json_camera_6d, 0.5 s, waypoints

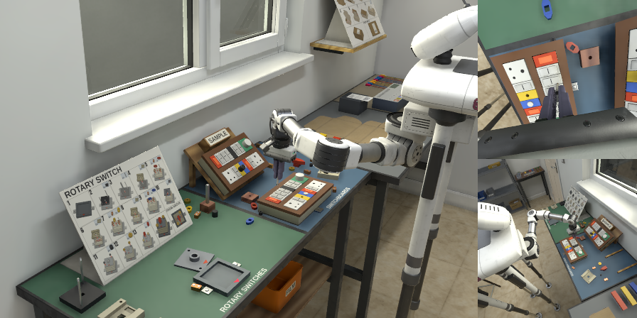R 144 60 1896, -4 91 41, -83 -26 49, 6. Base. Camera 971, 3 -91 -42
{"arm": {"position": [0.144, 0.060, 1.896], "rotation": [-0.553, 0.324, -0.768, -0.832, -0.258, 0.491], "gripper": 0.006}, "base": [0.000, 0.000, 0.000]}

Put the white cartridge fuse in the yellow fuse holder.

{"arm": {"position": [0.232, 0.083, 1.877], "rotation": [-0.553, 0.330, -0.765, -0.833, -0.251, 0.494], "gripper": 0.000}, "base": [0.000, 0.000, 0.000]}
